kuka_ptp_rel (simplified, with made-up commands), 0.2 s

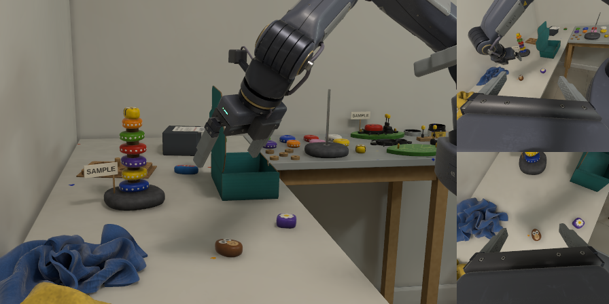R joints -20 64 13 68 111 -76 118, 606 -60 188, 30 -49 -82, -86 -52 0, 110. L joints 17 -10 -4 149 74 50 22, 314 115 333, 52 -77 -36, -85 -44 -28, 110. Torso joints 549. Base. Camera 737 870 407, -14 -96 -22, -99 14 1

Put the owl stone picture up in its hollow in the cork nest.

R: PTP_REL {A1 1.12, A2 0.86, A3 -0.61, A4 3.97, A5 -3.09, A6 5.14, A7 0.61}
R: GRIP(70.0)
